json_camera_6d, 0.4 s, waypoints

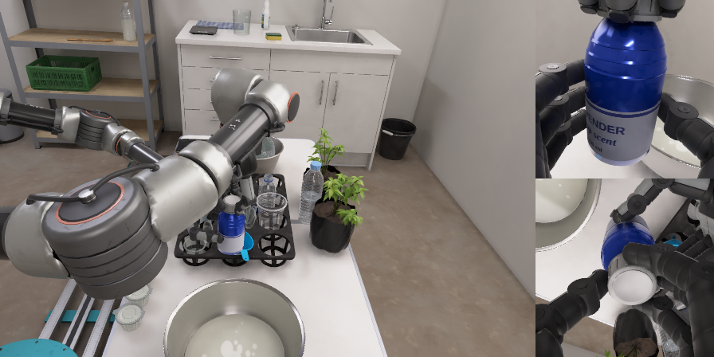R -69 50 766, -8 83 55, -63 -47 62, 29, tips 0 -19 144, 23 8 143, 0 28 146, -23 11 146. L -85 111 813, 78 37 -50, -62 38 -69, 47, tips 0 31 143, 23 -33 148, 0 -34 147, -23 -34 147. Base. Camera 741, 6 -85 -53
{"right": {"position": [-0.069, 0.050, 0.766], "rotation": [-0.775, 0.296, -0.557, -0.626, -0.473, 0.620], "gripper": 0.029, "thumb": [0.000, -0.019, 0.144], "index": [0.023, 0.008, 0.143], "middle": [0.000, 0.028, 0.146], "ring": [-0.023, 0.011, 0.146]}, "left": {"position": [-0.085, 0.111, 0.813], "rotation": [0.066, -0.848, -0.525, -0.618, 0.378, -0.689], "gripper": 0.047, "thumb": [0.000, 0.031, 0.143], "index": [0.023, -0.033, 0.148], "middle": [0.000, -0.034, 0.147], "ring": [-0.023, -0.034, 0.147]}, "base": [0.000, 0.000, 0.000]}

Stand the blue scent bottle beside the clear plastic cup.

{"right": {"position": [-0.068, 0.051, 0.766], "rotation": [-0.789, 0.285, -0.545, -0.609, -0.477, 0.633], "gripper": 0.015, "thumb": [0.000, 0.008, 0.131], "index": [0.023, 0.003, 0.141], "middle": [0.000, -0.008, 0.130], "ring": [-0.023, 0.009, 0.145]}, "left": {"position": [-0.082, 0.110, 0.814], "rotation": [0.060, -0.848, -0.527, -0.601, 0.391, -0.697], "gripper": 0.047, "thumb": [0.000, 0.032, 0.143], "index": [0.023, -0.035, 0.148], "middle": [0.000, -0.035, 0.147], "ring": [-0.023, -0.035, 0.147]}, "base": [0.000, 0.000, 0.000]}
